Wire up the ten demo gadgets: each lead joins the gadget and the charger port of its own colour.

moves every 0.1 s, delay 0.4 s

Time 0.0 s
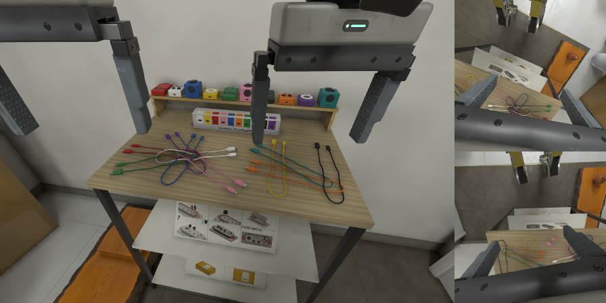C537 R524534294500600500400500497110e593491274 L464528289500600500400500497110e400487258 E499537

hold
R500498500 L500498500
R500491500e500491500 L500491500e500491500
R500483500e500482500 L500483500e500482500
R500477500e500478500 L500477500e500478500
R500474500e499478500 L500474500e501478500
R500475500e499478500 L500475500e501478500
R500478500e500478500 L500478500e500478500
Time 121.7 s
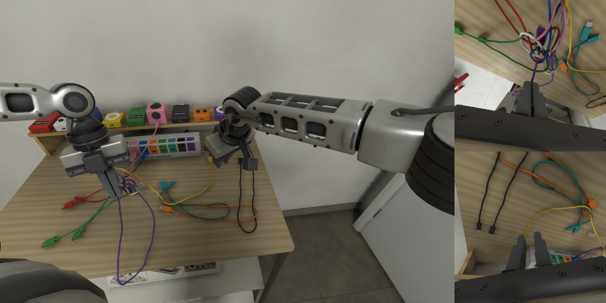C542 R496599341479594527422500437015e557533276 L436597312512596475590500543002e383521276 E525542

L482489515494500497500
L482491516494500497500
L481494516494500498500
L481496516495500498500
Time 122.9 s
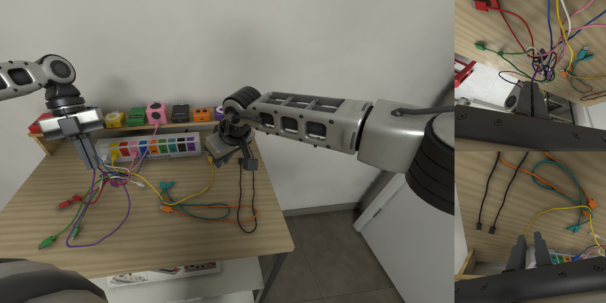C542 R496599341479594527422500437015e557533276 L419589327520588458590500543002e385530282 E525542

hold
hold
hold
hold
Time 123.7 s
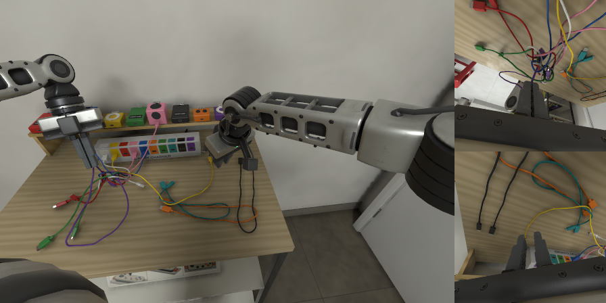C542 R496599341479594527422500437015e557533276 L418589327520589458590500543002e385530282 E525542

L499487517503509501500
L499485520504512502500
L499486518503510501500
L500489514502507501500e508503513
L500491511502506501500e506493511
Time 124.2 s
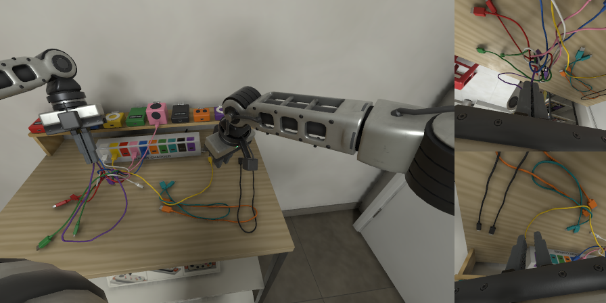C542 R496599341479594527422500437015e557533276 L418586332517589459593499536002e387535286 E525542

L500492509502505501500e504491508
L500494507501503500500e503493506
L500497504
hold
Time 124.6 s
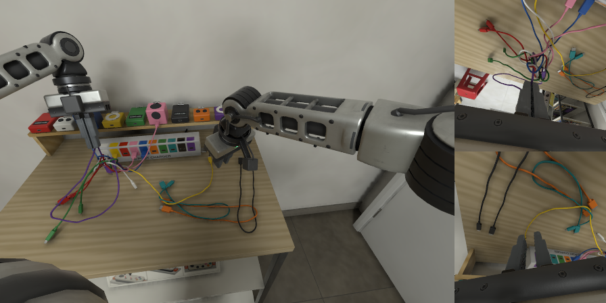C542 R496599341479594527422500437015e557533276 L418580338510591460597500524002e391537292 E525542

hold
hold
hold
hold
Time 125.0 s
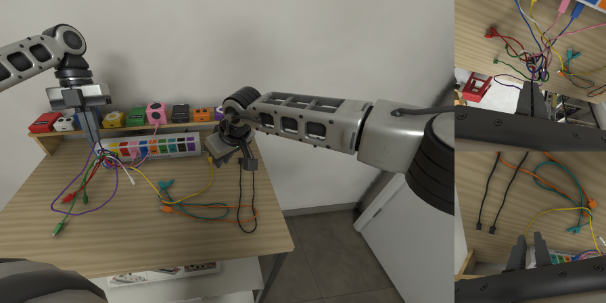C542 R496599341479594526422500437015e557533276 L418579340509591460598500522002e392536293 E525542

hold
hold
L500522495
L501537492
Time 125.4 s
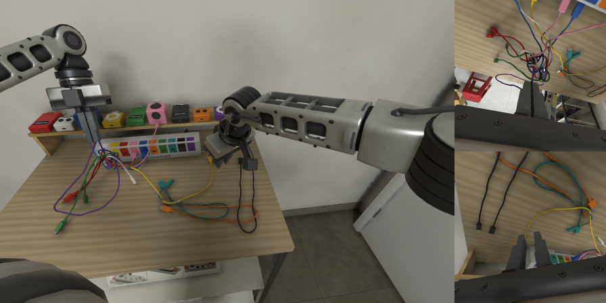C542 R496599341479594527422500437015e557533276 L418579340509591461598500522002e392536293 E525542

L500509498
L499475506
L500492502
L501524494
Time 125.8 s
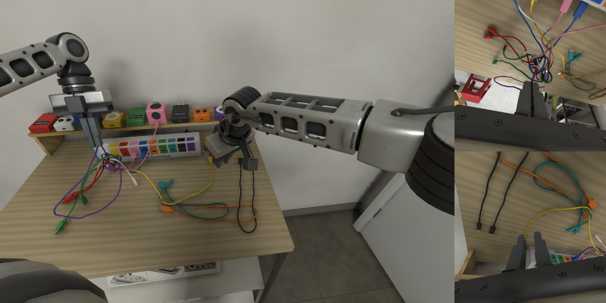C542 R496599341479594527422500437015e557533276 L418587338509591460598500522002e390536291 E525542

L499507498
L499476505
L501493502
L501523495
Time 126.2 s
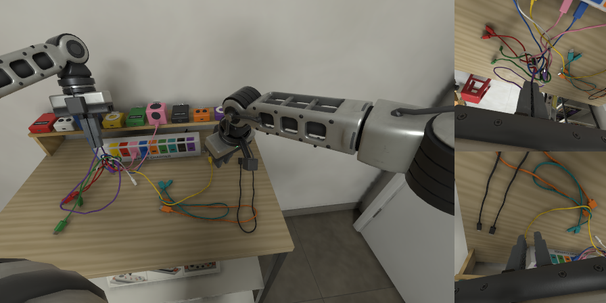C542 R496599341479594527422500437015e557533276 L418587338509591460598500522002e390536291 E525542

L499507498
L499476505
L501493502
L501524495
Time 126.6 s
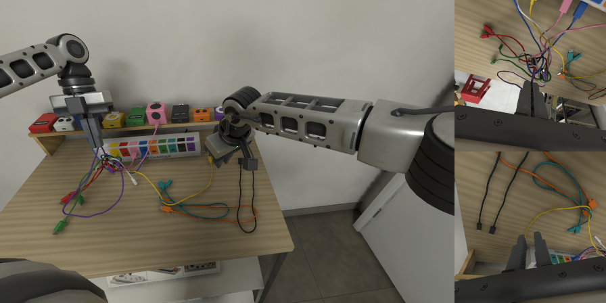C542 R496599341479594527422500437015e557533276 L418587338509591460598500522002e390537292 E525542

L499507498
L498473506
L500471506
L500488502
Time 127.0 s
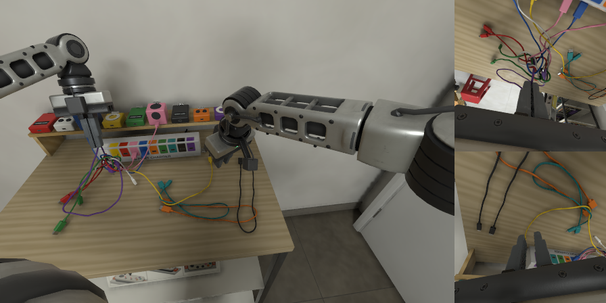C542 R496599341479594527422500437015e557533276 L418587338509591460598500522002e390537292 E525542

hold
L500500500
hold
hold
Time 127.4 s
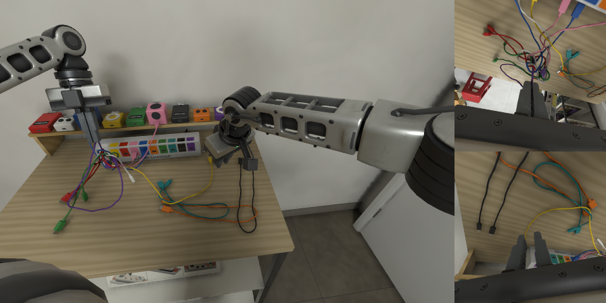C542 R496599341479594527422500437015e557533276 L417579340509592461598500522002e391536293 E525542

hold
hold
hold
hold
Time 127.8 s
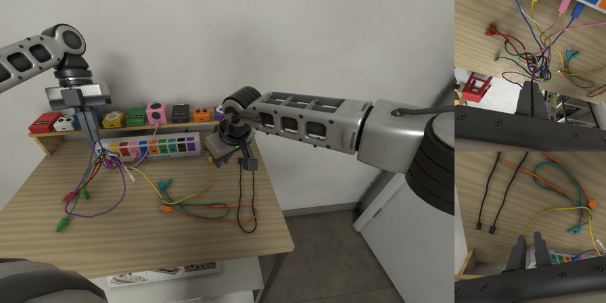C542 R496599341479594527422500437015e557533276 L418579340509591461598500522002e392536293 E525542

hold
hold
hold
hold
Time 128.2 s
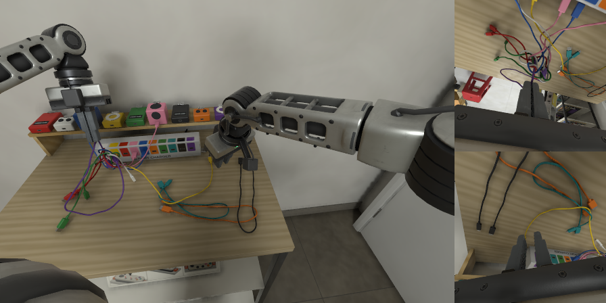C542 R496599341479594527422500437015e557533276 L418579340509591461598500522002e392536293 E525542

hold
hold
hold
hold
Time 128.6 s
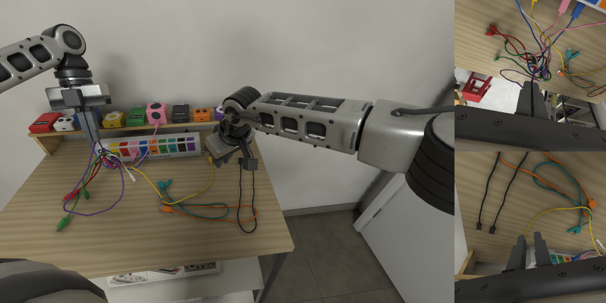C542 R496599341479594527422500437015e557533276 L418579340509591461598500522002e392536293 E525542

hold
L503506497500498500500
L506512494501496501500
L509518492502493501500
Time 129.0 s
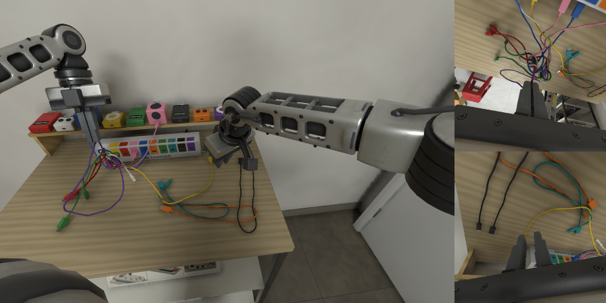C542 R496599341479594527422500437015e557533276 L418579340509591461598500522002e392536293 E525542

L511523490503490501500
L512526489503488501500
L512525489503487502500
L512525489504486502500
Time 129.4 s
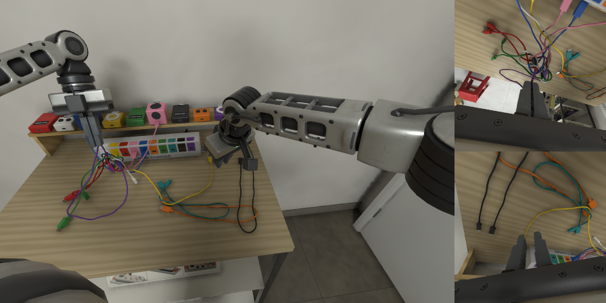C542 R496599341479594527422500437015e557533276 L420584338510592463596501527002e390536291 E525542

L512525489504486502500
L512525490503486502500
L512525491503486502500
L512525490504486501500
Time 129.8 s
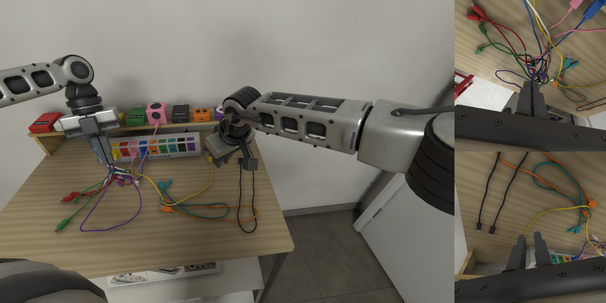C542 R496599341479594526422500437015e557533276 L425595333514594469589501545002e386534285 E525542

L512525490504487501500
L510523491503489502500
L509519493502492501500
L507514495502495500500
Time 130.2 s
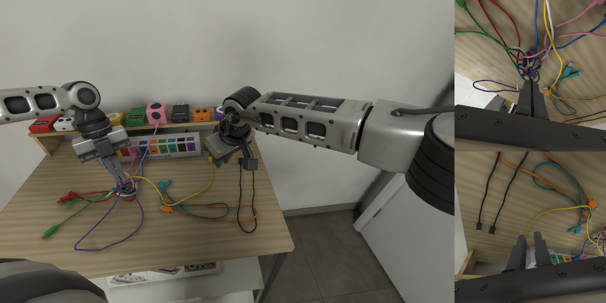C542 R496599341479594526422500437015e557533276 L430606329517596478577501563002e385532282 E525542

L505509497501497500500
L502505499
hold
L500500500
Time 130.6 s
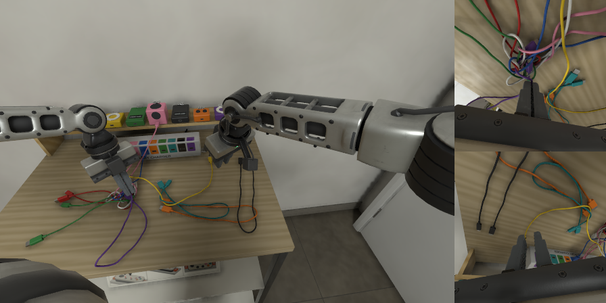C542 R496599341479594527422500437015e557533276 L434614325518597484569499573002e384532282 E525542

hold
hold
R505494494501501501515 L501497501500496501500
R510487486503501502500 L501494501500492501500
R515480479506502504500 L502491500500488500500
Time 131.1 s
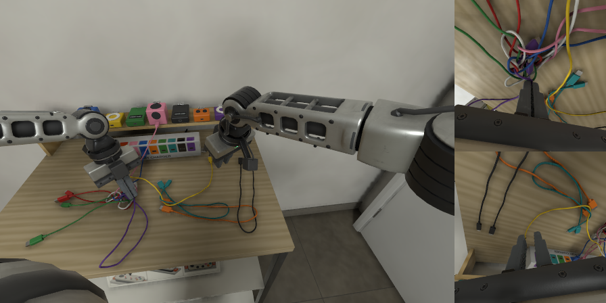C542 R496599341479594527422500437015e557533276 L435615325518597484568499573002e385532282 E525542

R518476474507503505500 L503491500500486499500
R519474472508504506500 L502491501500485500500
R519474471509504507500 L502492501500484500500
R519474471509504507500 L502492501500484500500e496497493
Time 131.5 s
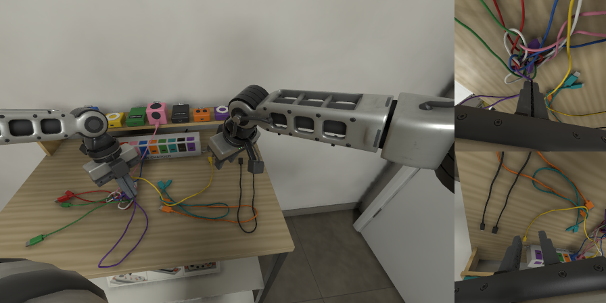C542 R499594336476592532421501439030e568527275 L435613325519597486560500580002e384531281 E525542

R519474472509503507500 L502492501500484500500e497498494
R517476475507503505500 L502492501500485500500e497496493
R514480478505502504500 L501492501500485500500e498496495
R510486483504502503500 L502493501500486500500
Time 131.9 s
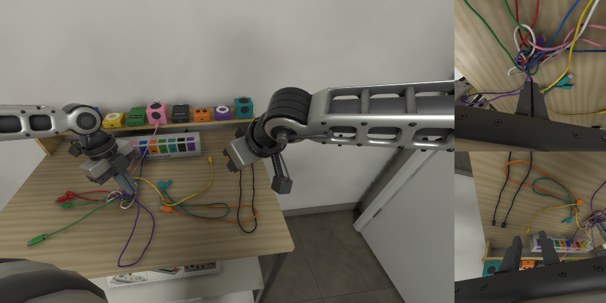C542 R508582323470584545417501444030e586517266 L436609326522597491539500592002e383529278 E525542

R507491489 L502492501500488500500
R503496495 L501494501500491500500
R501498499500500500500 L501495501500494500500
hold
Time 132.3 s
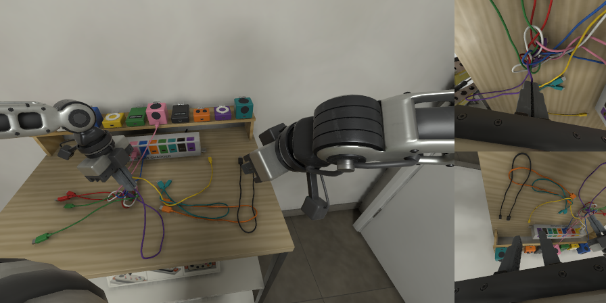C542 R514574314466577554415500447030e598514258 L437606326524597496518500598002e382528276 E525542

L500499500
hold
hold
hold
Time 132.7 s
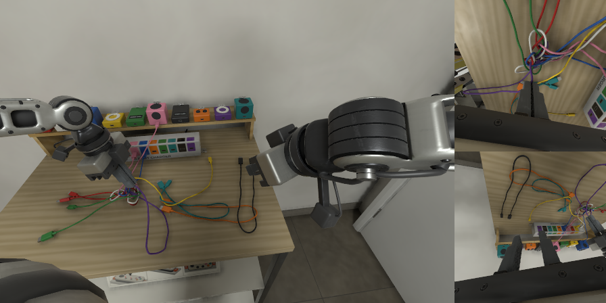C542 R515572313466577555415500447030e599513257 L438604326524597498508500600002e381527275 E525542

hold
R499501500499500501500
R498503498497501502500
R496505494495503505500
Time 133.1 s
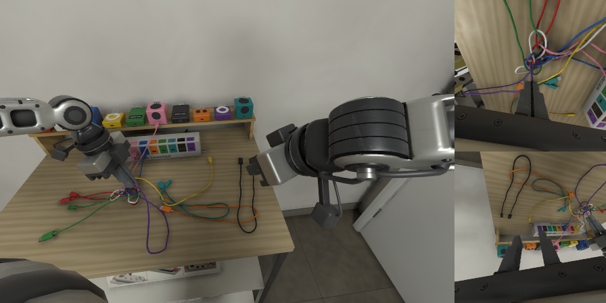C542 R515572313466577555415500447030e599513257 L438604326524597498508500600002e381527275 E525542

R493507491491505508500e500504501
R491509487487507511500e500504501
R488510484484510514500e501506501
R485511481480512516500e501509502
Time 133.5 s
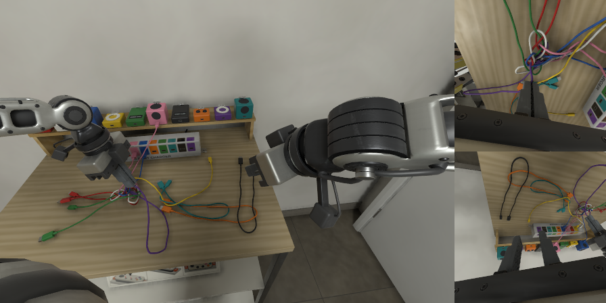C542 R514574311464578552414495449030e599514257 L438604326524597498508500600002e381527275 E525542

R482511479476514518500e500510503
R479508478473516520500e500511503
R478506476470519521500e499512503
R476503475466521522500e499513503
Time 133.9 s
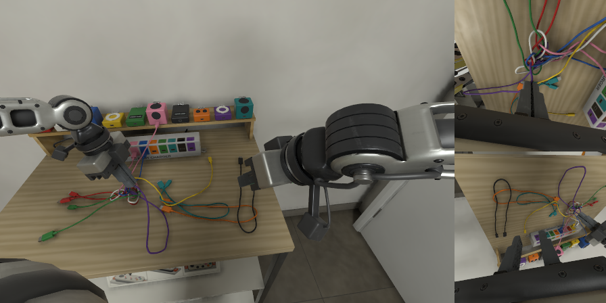C542 R509578305455581539412467466030e599517258 L438604326524597498508500600002e381527275 E525542

R474499476463523522500e499514503
R474495479460525523500e500516502
R474491483457526523500e500518502
R475488487453527522500e500518502
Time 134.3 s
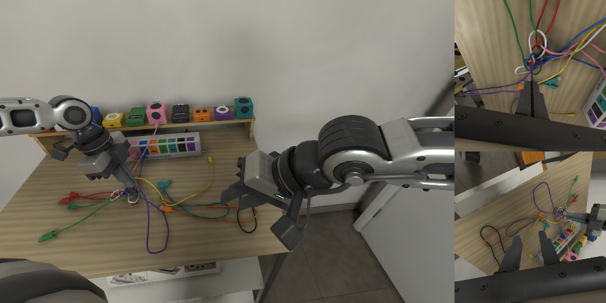C542 R500580295438577518424436513030e599522259 L438604326524597498508500600002e381527275 E525542

R476485492450528521500e499519502 Le500497500
R479485499448529521500e499521501
R483486505446529520500e499522500
R486488511444529519500e499519500
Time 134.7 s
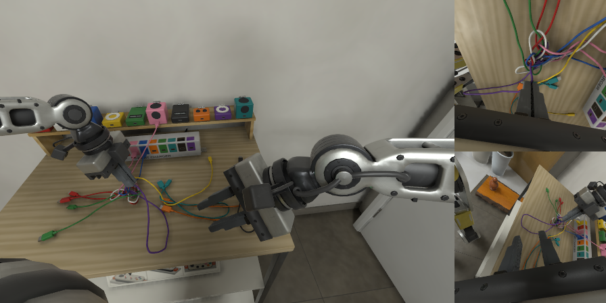C542 R488577287418558502464447576030e599529260 L438604326524597498508500600002e381527275 E525542

R489491516443528518500e498519500
R493497519442527517500e498521499
R497502521442526517500e498521498
R500509522443526516500
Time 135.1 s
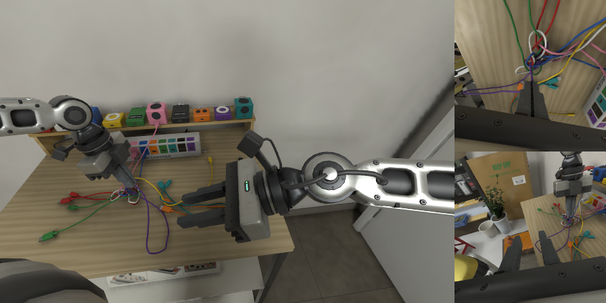C542 R480571289406533504511519598030e598537260 L438604326524597498508500600002e381526275 E525542

R502515521444525515500
R503520519445523514500
R504524515447521513500
R505528511449520512500
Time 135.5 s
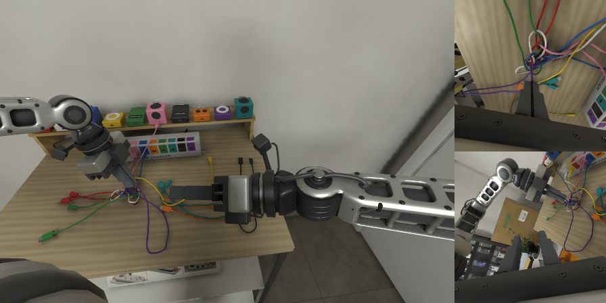C542 R479572298404519521526589538030e597545260 L438604326524597498508500600002e381526275 E525542

R505529507452520511500
R505529504455518510500
R504529500459516508500e497514496
R504528497463515507500e497513496
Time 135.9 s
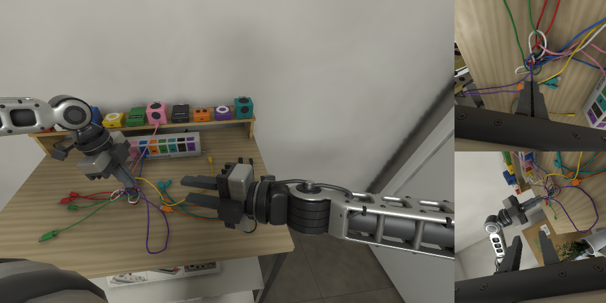C542 R480582305409524535506589456030e595552259 L438604326524597498508500600002e382526275 E525542

R503525494467513506500e498510497
R502521493471511505500
R501518493476509504500
R501515494481508503500
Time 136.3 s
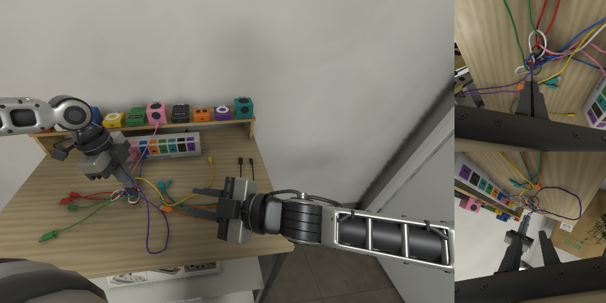C542 R482595305415536539480546413030e594558257 L438604326524597498508500600002e382526275 E525542

R501511495485506502500
R501507496490504502500
R500503498495501501500
R500501499499500500500
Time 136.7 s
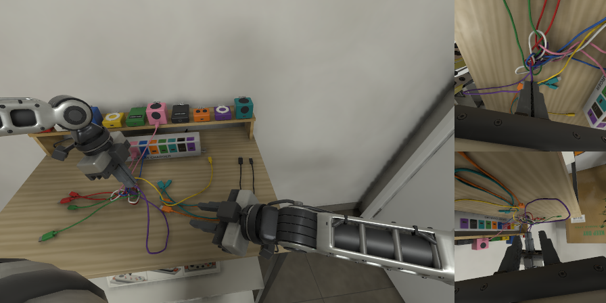C542 R483603302418545536465509407030e593562256 L438604326524597498508500600002e382526275 E525542

hold
hold
hold
R495502497500499499500
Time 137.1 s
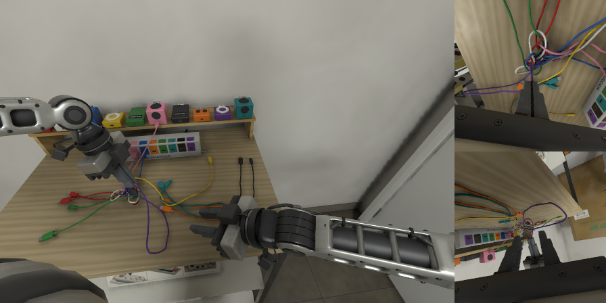C542 R483604301418547534461500408030e593562256 L438604326524597498508500600002e382526275 E525542

R489506492499497497500
R482509487499495495500
R478511485499492493500
R476514484497489491500
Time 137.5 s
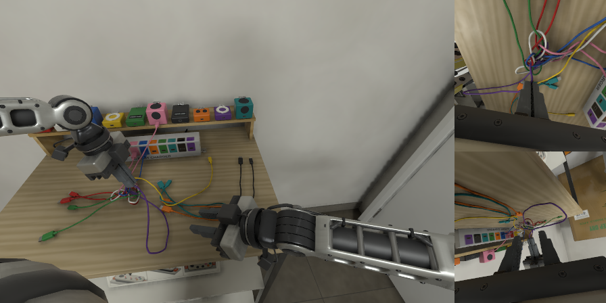C542 R482605300419547534462500408030e593563256 L438604326524597498508500600002e381526275 E525542

R476514485497487489500
R477515486497486488500
R479516489497486487500e453459526
R481515493498491491500e465485513
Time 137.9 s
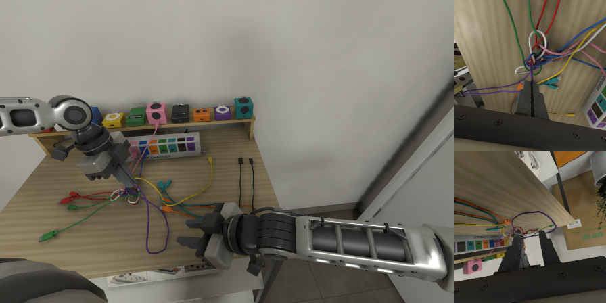C542 R473610294420556523473501404030e584559264 L437604326524597498508500600002e381526275 E525542

R483513496499496497500
R487511497
R492507500e494512498
R496504500e498510498
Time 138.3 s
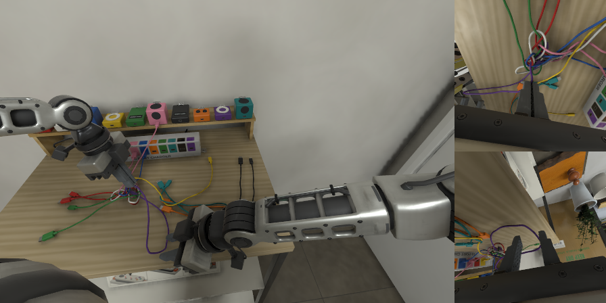C542 R464616290428569507491501400030e567546274 L438604326524597498508500600002e382526275 E525542

hold
hold
hold
R494503501
